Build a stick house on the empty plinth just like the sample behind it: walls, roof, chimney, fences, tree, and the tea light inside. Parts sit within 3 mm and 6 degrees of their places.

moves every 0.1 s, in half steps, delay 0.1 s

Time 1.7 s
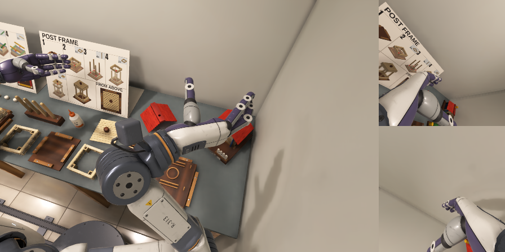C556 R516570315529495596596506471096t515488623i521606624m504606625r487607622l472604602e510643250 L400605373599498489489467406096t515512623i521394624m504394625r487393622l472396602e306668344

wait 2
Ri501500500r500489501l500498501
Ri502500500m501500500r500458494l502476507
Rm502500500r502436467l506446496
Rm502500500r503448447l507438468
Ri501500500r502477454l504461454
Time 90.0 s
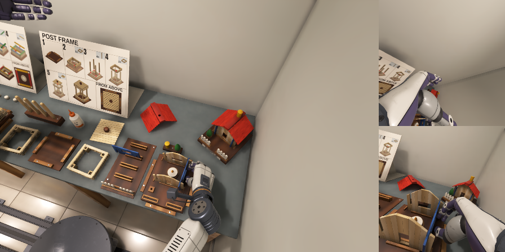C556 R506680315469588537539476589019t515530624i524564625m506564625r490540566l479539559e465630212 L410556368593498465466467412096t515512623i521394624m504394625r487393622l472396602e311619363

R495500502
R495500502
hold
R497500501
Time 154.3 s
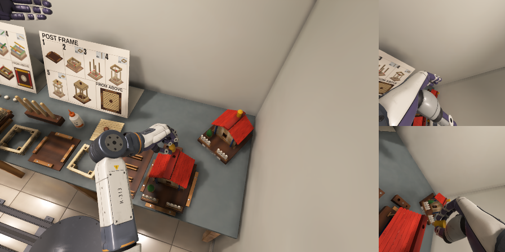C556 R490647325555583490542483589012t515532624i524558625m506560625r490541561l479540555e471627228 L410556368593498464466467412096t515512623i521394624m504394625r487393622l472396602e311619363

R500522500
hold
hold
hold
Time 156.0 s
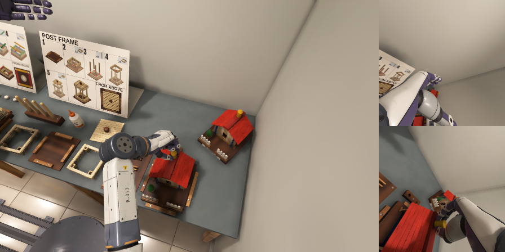C556 R491657325549585484543492590012t514532624i523557625m506560625r490541561l479540555e470628229 L410556368593498465466467412096t515512623i521394624m504394625r487393622l472396602e311619363

hold
Rt501502500i500499500m500499500
Rt501500500i501500500m500499500
Rt500498500i500502500m500502500
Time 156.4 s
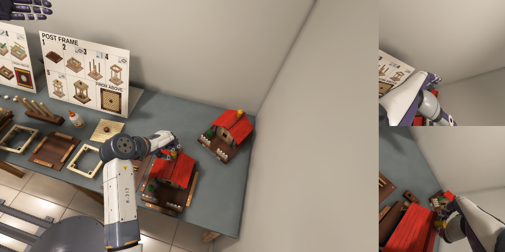C556 R491657325549585484543492590013t514531624i523557625m506560625r490541561l479540555e469628229 L410556368593498465466467412096t515512623i521394624m504394625r487393622l472396602e311619363

Rt500496500i500505500m500505500
Rt500492500i500512500m500510500r500500501l500500501
Rt501494500i500514500m500507500r500500502l500500502
Rt501497500i500513500
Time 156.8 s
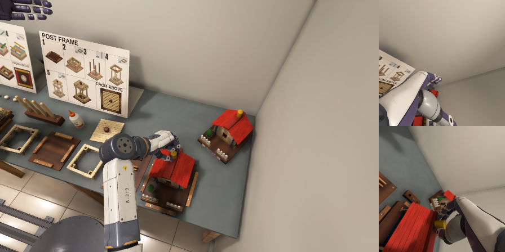C556 R491657325549586484543492590026t514525625i524565625m506567625r490541561l479540556e469628229 L410556368593498465466467412096t515512623i521394624m504394625r487393622l472396602e311619363

Ri500505500r500500502l500500502
Ri500499500r500500502l500500502
Ri500496500
R500488500r500500502
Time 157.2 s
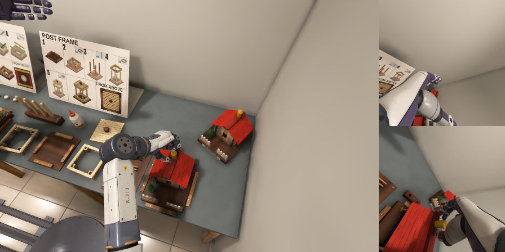C556 R491657325549586484543492590032t515524625i524572625m506569625r490541564l478540558e469628229 L410556368593498465466467412096t515512623i521394624m504394625r487393622l472396602e311619363

R500470500
R501446498t500488500i500512500m500512500r500499501l500499501e515480511
R502426496t500480500i500520500m500521500r500499501e521472512
R504412491
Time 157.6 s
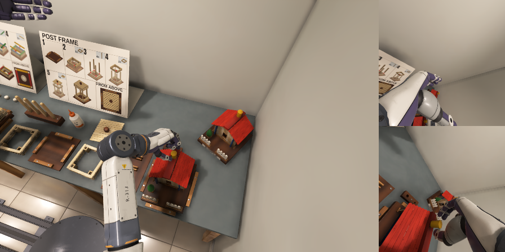C556 R491652325549586484543492590034t515522625i524571625m506571625r490541565l478540559e471627230 L410556368593498465466467412096t515512623i521394624m504394625r487393622l472396602e311619363

R508400482m500510500l501500500
R512396475
R514396474
R511416476
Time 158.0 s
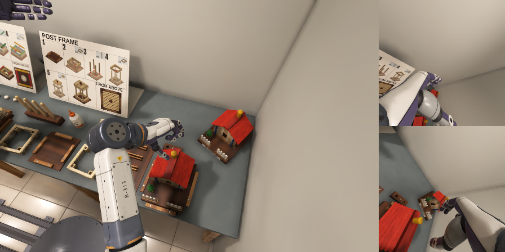C556 R492634322550585484543492590070t515504625i524589625m506589625r491540566l479539559e475620230 L410556368593498465466467412096t515512623i521394624m504394625r487393622l472396602e311619363

R508440484498502499500
R504464491
R503482497
R501494498
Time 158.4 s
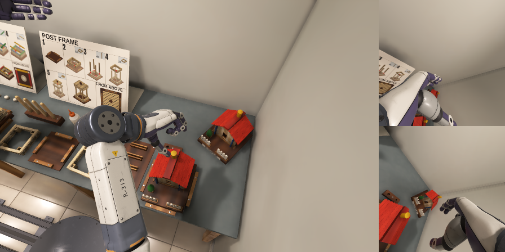C556 R494621318550585484543492590071t515504625i524589625m506590625r491540566l479539559e478615231 L410556368593498465466467412096t515512623i521394624m504394625r487393622l472396602e311619363

hold
hold
hold
hold
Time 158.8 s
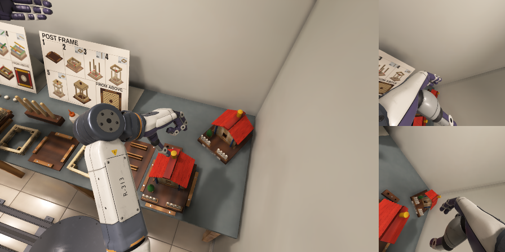C556 R494620318550585484543492590071t515504625i524589625m506590625r491540566l479539559e479615231 L410556368593498465466467412096t515512623i521394624m504394625r487393622l472396602e311619363

hold
hold
hold
hold
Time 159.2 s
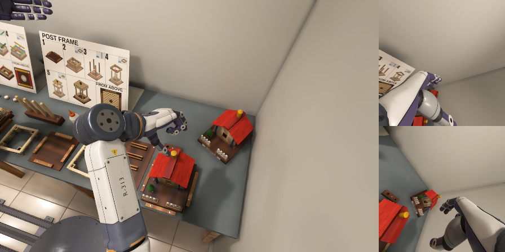C556 R494620318550585483543492590071t515504625i524589625m506590625r491540566l479539559e479615231 L410556368593498465466467412096t515512623i521394624m504394625r487393622l472396602e311619363

hold
hold
hold
hold
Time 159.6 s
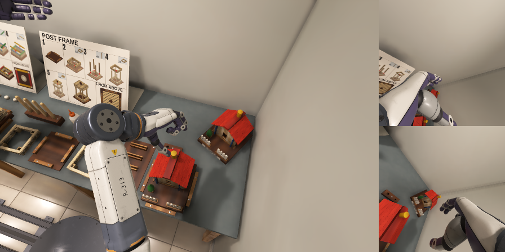C556 R494620318550585483543492590071t515504625i524589625m506590625r491540566l479539559e479615231 L410556368593498465466467412096t515512623i521394624m504394625r487393622l472396602e311619363

done
